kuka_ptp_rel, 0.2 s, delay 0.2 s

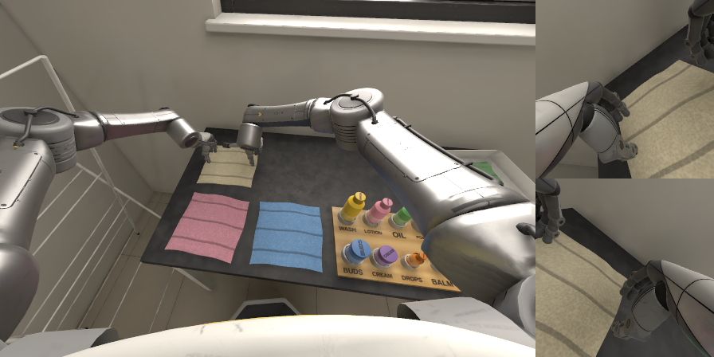R joints 81 17 -95 56 -125 55 -97, 739 19 62, -1 0 -100, 99 -16 -1, 48, tips 13 19 134, 25 83 136, 7 83 135, -11 84 132. L joints 74 44 -96 62 -108 30 -139, 768 205 62, 0 0 -100, -99 16 0, 49, tips 13 -19 134, 25 -84 135, 7 -84 135, -12 -84 132. Torso joints 802. Base. Head -4 52. Camera 133 -3 693, 61 -4 -79, -7 -100 0

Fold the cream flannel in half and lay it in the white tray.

R: PTP_REL {A1 -1.04, A2 -1.45, A3 -0.11, A4 -2.47, A5 -0.38, A6 -1.03, A7 -0.48}
R: GRIP(48.9)
L: PTP_REL {A1 -1.25, A2 -0.93, A3 0.20, A4 -2.09, A5 0.95, A6 -1.11, A7 -1.80}
L: GRIP(49.2)
